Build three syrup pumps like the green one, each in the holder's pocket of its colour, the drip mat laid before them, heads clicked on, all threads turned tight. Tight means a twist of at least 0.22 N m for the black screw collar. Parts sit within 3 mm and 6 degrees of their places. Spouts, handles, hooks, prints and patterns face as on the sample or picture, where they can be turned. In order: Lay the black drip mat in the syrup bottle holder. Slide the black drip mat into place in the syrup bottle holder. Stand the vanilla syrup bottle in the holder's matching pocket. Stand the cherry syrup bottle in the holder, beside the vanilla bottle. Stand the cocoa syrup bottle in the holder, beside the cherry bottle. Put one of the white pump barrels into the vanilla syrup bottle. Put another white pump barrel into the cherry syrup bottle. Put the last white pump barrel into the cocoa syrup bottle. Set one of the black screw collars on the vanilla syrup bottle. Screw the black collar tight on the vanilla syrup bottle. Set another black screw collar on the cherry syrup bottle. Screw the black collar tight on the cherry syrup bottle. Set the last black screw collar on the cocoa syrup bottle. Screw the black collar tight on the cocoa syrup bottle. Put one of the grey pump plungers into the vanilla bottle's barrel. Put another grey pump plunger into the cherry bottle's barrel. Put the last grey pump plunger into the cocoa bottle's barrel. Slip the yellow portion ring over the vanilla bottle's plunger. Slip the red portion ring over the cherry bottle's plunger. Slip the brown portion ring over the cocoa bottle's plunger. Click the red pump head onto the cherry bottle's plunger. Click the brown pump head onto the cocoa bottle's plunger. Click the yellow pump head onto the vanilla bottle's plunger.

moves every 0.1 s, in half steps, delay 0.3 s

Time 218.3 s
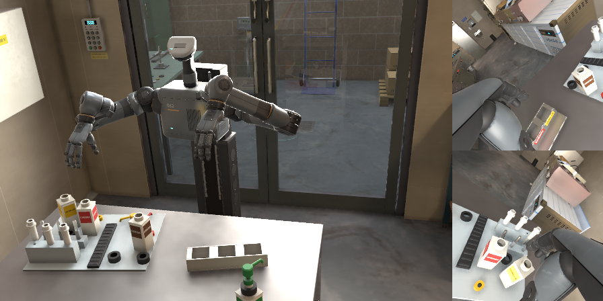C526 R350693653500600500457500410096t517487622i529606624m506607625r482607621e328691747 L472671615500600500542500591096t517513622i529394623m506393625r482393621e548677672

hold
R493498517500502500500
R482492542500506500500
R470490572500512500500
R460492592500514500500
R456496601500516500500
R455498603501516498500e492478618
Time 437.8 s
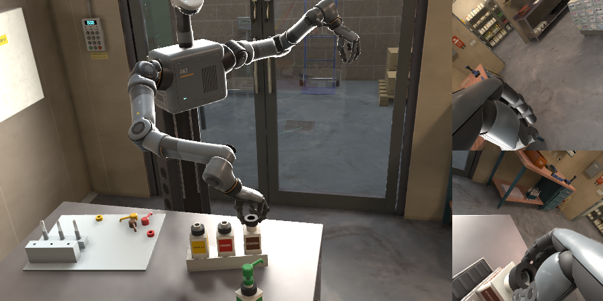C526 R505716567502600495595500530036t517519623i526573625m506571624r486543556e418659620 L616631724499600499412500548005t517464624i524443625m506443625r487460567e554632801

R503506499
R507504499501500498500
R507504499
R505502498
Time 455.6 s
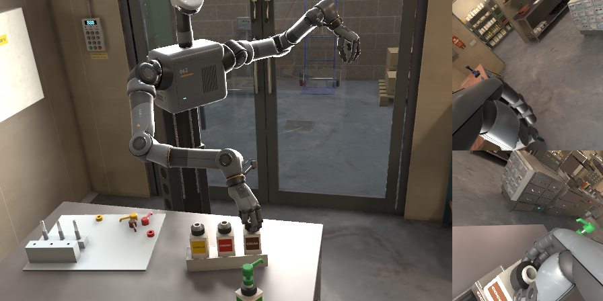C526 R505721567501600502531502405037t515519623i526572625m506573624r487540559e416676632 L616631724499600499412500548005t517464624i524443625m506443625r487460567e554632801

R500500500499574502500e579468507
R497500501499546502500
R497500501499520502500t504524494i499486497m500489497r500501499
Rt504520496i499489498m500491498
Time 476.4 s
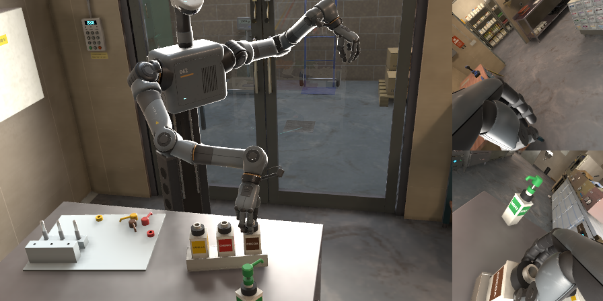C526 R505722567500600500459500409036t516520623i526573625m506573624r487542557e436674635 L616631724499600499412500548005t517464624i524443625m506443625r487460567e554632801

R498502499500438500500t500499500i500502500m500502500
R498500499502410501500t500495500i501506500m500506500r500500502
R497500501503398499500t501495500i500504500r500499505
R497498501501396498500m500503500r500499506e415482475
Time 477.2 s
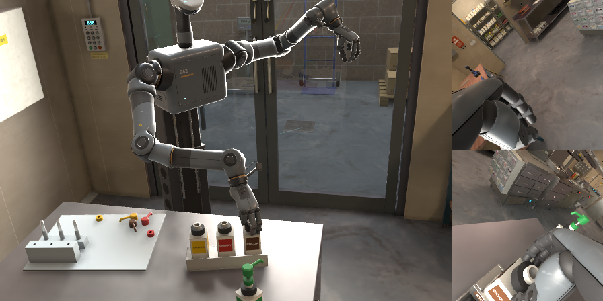C526 R505722567499600501539501408050t516513623i526579625m506580625r487540562e414674630 L616631724499600499412500548005t517464624i524443625m506443625r487460567e554632800

R501498498501464498500r500500501
hold
hold
hold
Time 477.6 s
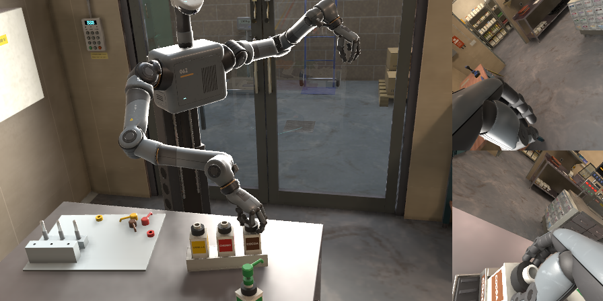C526 R505722567499600501585501448049t517514623i526579625m506580625r487540566e407666624 L616631724499600499412500548005t517464624i524443625m506443625r487460567e554632801

hold
Rt500503500i500497500m500497500
R500498500500502500500t500505500i500495500m500495500
R502498501500506500500t500505500m500495500
R502498501500510500500t500504500i500495500m500495500
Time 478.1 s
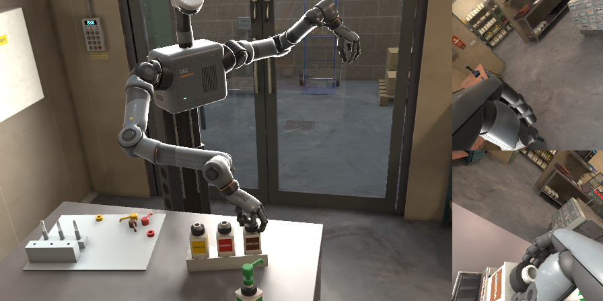C526 R504722567499600501588501452049t517514623i526579625m506580625r487540567e407665623 L616631724499600499412500548005t517464624i524443625m506443625r487460567e554632801

R500500500500520500500t500499500i499495500m500495500
R500500500500536500500i500499500m500495500
R500502500500566500500i500501500m500495500
R500502500500594500500t501509499i500496499m500498499
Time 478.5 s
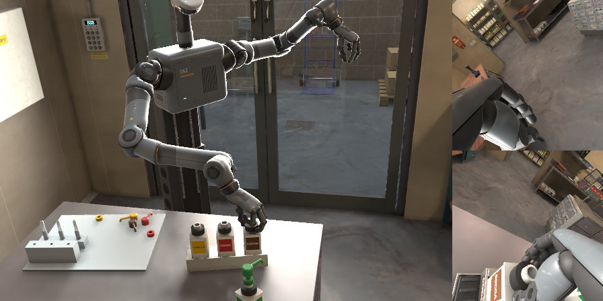C526 R505722567499600501585501447040t516518624i526574625m506574625r487540567e407666624 L616631724499600499412500548005t517464624i524443625m506443625r487460567e554632801

R501502503499606502500t502523496i499489498m500492497r500500498e556534528
R502502501497608501500t504535491i499483496m500487495r500500497
R500500500497608501500t505535489i498481495m500485494
R500500500499606502500t505535489i498480495m500484494r500500497
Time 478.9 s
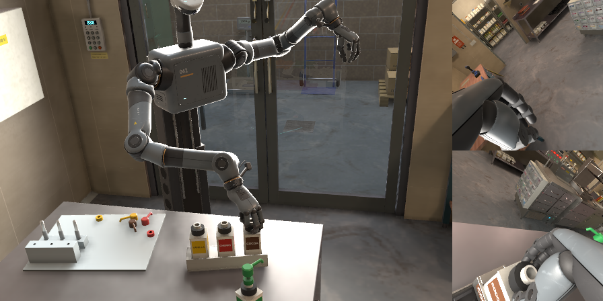C526 R504722567500600502546502411038t516517623i526573625m506571625r487540567e411672628 L616631724499600499412500548005t517464624i524443625m506443625r487460567e554632801

R500500500499588502500r500500497
R499500502499566502500t506534489
R497500501499538502500r500500497
hold
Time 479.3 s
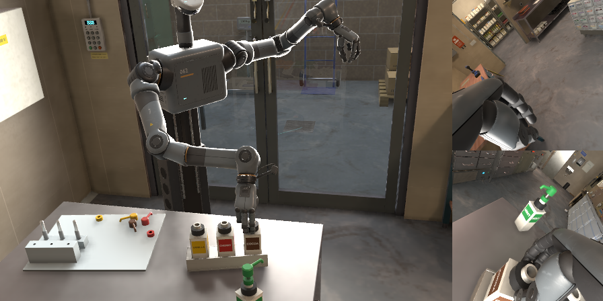C526 R505722567501600501471501404035t515520623i526573625m506570624r487540563e429675634 L616631724499600499412500548005t517464624i524443625m506443625r487460567e554632800

hold
Rt508535489m500483494r500501498
hold
hold
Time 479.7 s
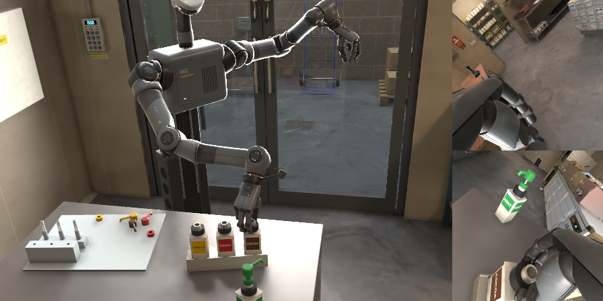C526 R504722567500600500450500414035t514520623i526573625m506570624r487540560e439673636 L616631724499600499412500548005t517464624i524443625m506443625r487460567e554632801

R501500498500540500500r500501498e547470502
R501500498500572500500
R500500500499556502500
Rt511535489r500501500
Rt514535489r500501500
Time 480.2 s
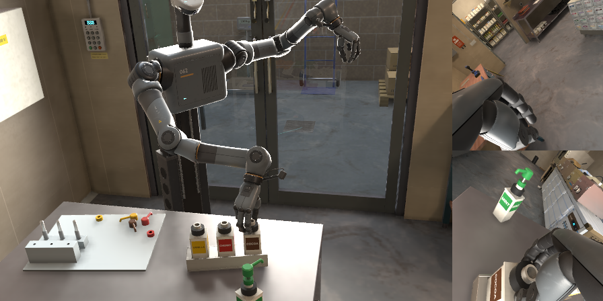C526 R504722567501600500441501419035t514520623i526572625m506570624r487541558e442671636 L616631724499600499412500548005t517464624i524443625m506443625r487460567e554632800

hold
Rt512527493i499486496m500486495
R501500498t503510499i500495499m500495499
R503500499502498501500t499500500i500501500m500501500
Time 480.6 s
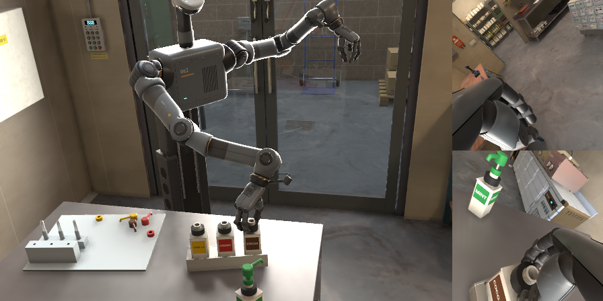C526 R504723567500600500424500435035t510520623i526571625m506571625r486543557e451665637 L617631724499600499412499548005t517464624i524443625m506443625r487460567e554632801

R503500499500486500500t499499500m500502500e480508490
R500500500500472500500t500499500i500502500m500502500
R498500499500450500500t500499500i500502500m500502500
R498500499500430500500t502495500i501505500m500505500r500499502
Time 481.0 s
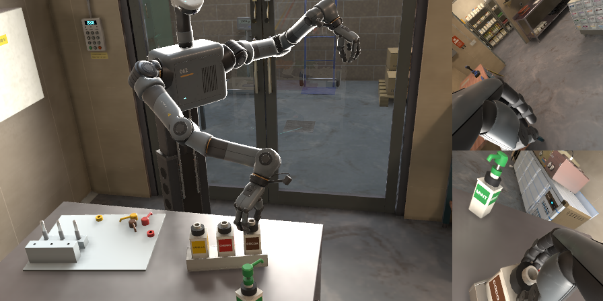C526 R504722567500600500425500434037t510518623i526572625m506572625r486543556e451665637 L616631724499600499412500548005t517464624i524443625m506443625r487460567e554632801

R498500499500422500500t505493500i501508500m500508500r500499505
R498498499501422498500t507495500i500505500r500499505
R500500500501434498500t505499500i500502500m500502500r500499505
R500500500500450500500t502502500i500499500r500499505e447500487
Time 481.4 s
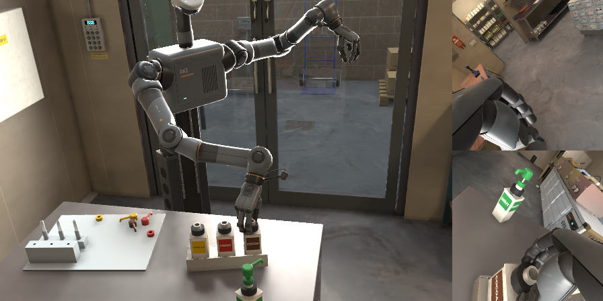C526 R505723567499600500452500412043t510516623i526575625m506575625r486543557e438671634 L616631724499600499412500548005t517464624i524443625m506443625r487460567e554632801

R502500501500474500500t501502500r500499504
R500500500501492498500r500499503
hold
Rr500500501
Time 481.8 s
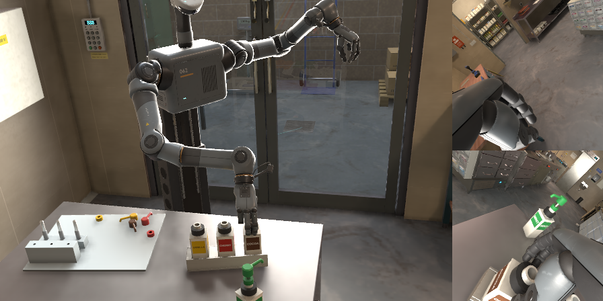C526 R505722567499600500499500400052t516512623i527580625m506580625r487541563e423674631 L616631724499600499412500548005t517464624i524443625m506443625r487460567e554632801

Rt500503501i500497500m500497500
R500498500500502500500t500505501i500495500m500494500
R498498499t500505500i500495500
R498500499500506500500t500505500i499494500m500494500
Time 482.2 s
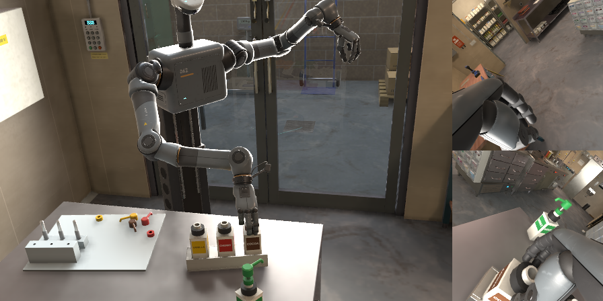C526 R505722567500600500503500400050t517513623i527580625m506580625r487540566e422674631 L616631724499600499412500548005t517464624i524443625m506443625r487460567e554632801

R498500499500510500500t500501500i499494500m500494500
R500500500500520500500i500499500m500494500
R500500500500534500500t501513498i500495499m500495498r500500499
R499502502500550500500t503528493i499489497m500490496r500500497
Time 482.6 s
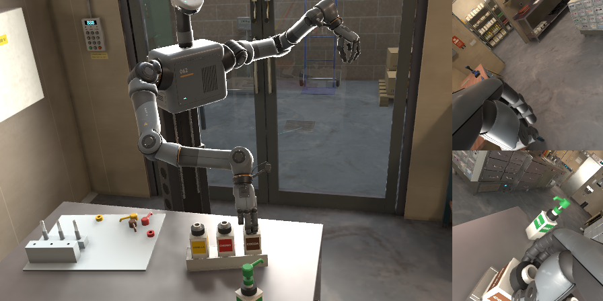C526 R504722567500600500500500400040t517517624i526574625m506573625r487540567e422674631 L616631724499600499412500548005t517464624i524443625m506443625r487460567e554632801

R499502502500558500500t505538488i499483496m500486494
R499500502499552502500i499484495m500486494r500500497
R500500500499540502500t510537488i498481495m500482493r500500497
R497500501502522501500r500500497
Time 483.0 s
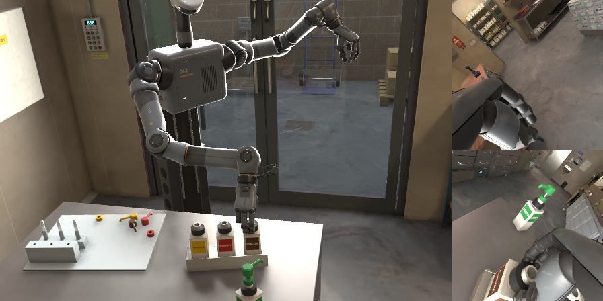C526 R504722567501600500472500404036t513519623i526572625m506571625r487540565e429674633 L616631724499600499412500548005t517464624i524443625m506443625r487460567e554632801

R497500503502510501500t516536488r500500497
hold
Rt517536488r500501497
R497500501t513528493i499487497m500485496r500500498
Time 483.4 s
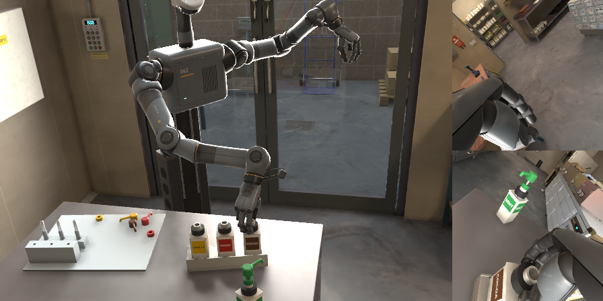C526 R505723567500600500451500413034t508520623i526571624m506572625r487540561e438672635 L617631724499600499412500548005t517464624i524443625m506443625r487460567e554632801

Rt504510499i500495499m500495499r500500501
Rt499500500i500501500m500501500
Rt499499500i500501500
Rt500499500i500502500m500502500
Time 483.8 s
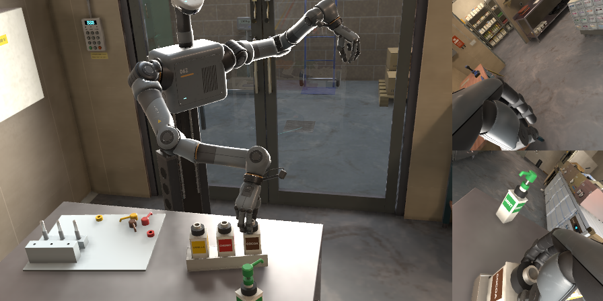C526 R505723567500600500451500413035t509520623i526571625m506572625r487541558e439672635 L616631724499600499412500548005t517464624i524443625m506443625r487460567e554632801

Rt500498500i500502500m500502500
Rt502494500i500505500m500506500r500500501
Rt506490500i501510500m500509500r500500503
Rt507494500i501507500m500507500r500500505
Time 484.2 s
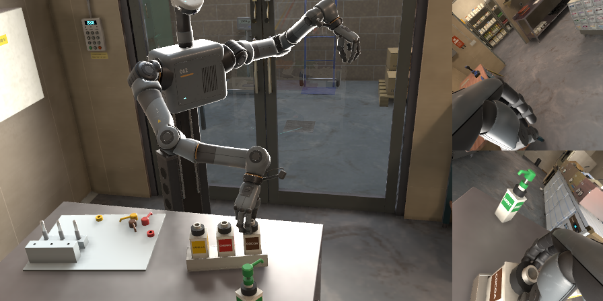C526 R504723567500600500450500414039t508518623i526574625m506574625r487541560e439672635 L616631724499600499412500548005t517464624i524443625m506443625r487460567e554632801

Rm500503500
Rt503501501r500500503
R500498500r500500502
R500492500t502501500
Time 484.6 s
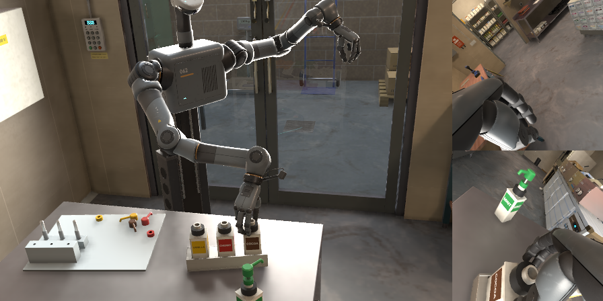C526 R504723567499600500449500414056t514510623i527582625m506582625r487540564e439672635 L616631724499600499412500548005t517464624i524443625m506443625r487460567e554632801

R496470500
R486448503e478498486
R450450510500502500500e443514487
R412468520e411532495
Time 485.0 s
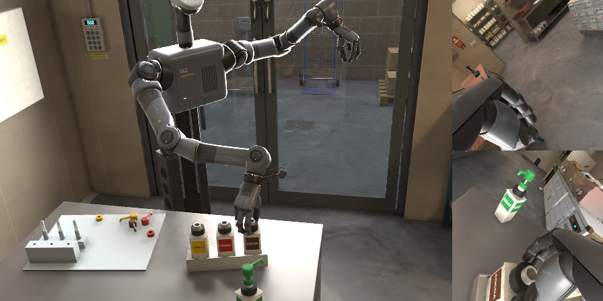C526 R504721567499600500449500414054t516511624i527582625m506582625r487540567e439672635 L616631724499600499412500548005t517464624i524443625m506443625r487460567e554632801

R389482523500502500500
R384490523500502500500
R384498523
R386502524502502501500
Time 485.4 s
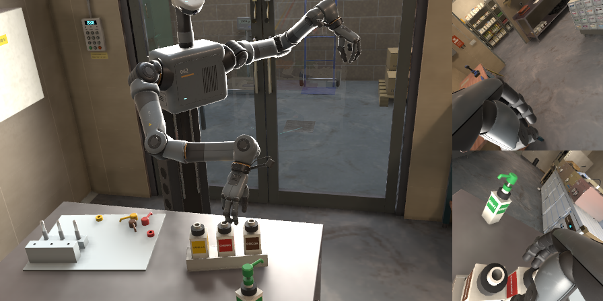C526 R492712570500600500449500414054t517511623i527582625m506582625r487540567e428675633 L617631724499600499412499548005t517464624i524443625m506443625r487460567e554632801

R388502525
R388504525e397506535
R386506524501502503500e398498538
R386506524e403494546
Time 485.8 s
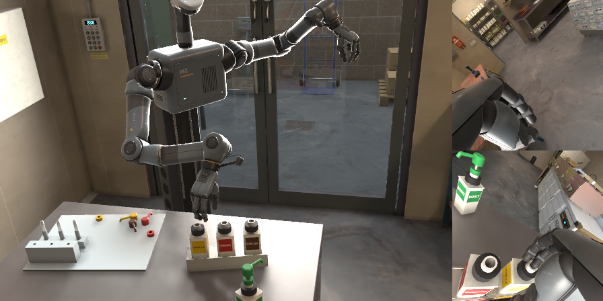C526 R467711575501600500448500415054t517511623i527582625m506582625r487540567e405681637 L616631724499600499412500548005t517464624i524443625m506443625r487460567e554632800

R387506522e406490554
R389506523500502500500e408484559
R390508524e411478563
R388508525e415472569
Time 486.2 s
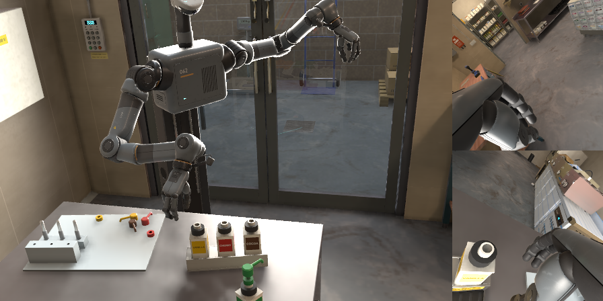C526 R443712580500600500447500415054t517511623i527582625m506582625r487540567e383682646 L616631724499600499412500548005t517464624i524443625m506443625r487460567e554632800

R388508525e424466574
R389508523500502500500e431464577
R390510524e441462579
R389512523e448460582
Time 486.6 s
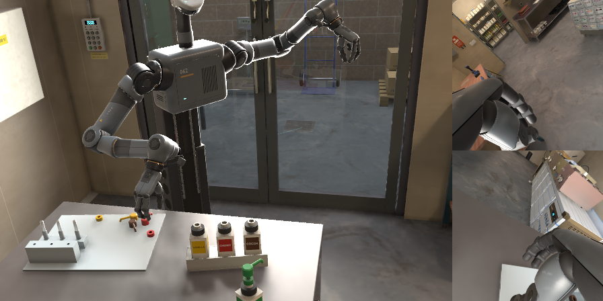C526 R419713585500600500447500415054t517511623i527582625m506582625r487540567e364677660 L616631724499600499412500548005t517464624i524443625m506443625r487460567e554632800

R389510523499502502500e457460582
R388512525e466462581
R390512526e476462579
R388512525500502500500e482462575
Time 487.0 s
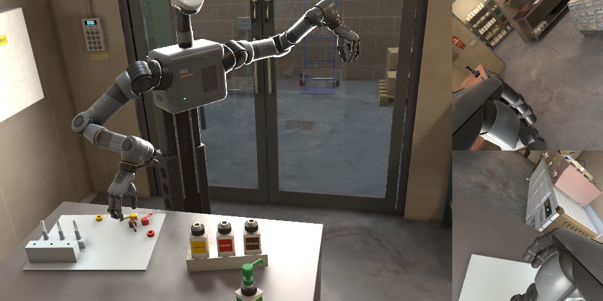C526 R395715590500600500446500416054t517511623i527582625m506582625r487540567e350669678 L616631724499600499412500548005t517464624i524443625m506443625r487460567e554632800

R387514522e487464568
R389516523e496474561
R400512521499502502500e514504560
R412512518e530532552
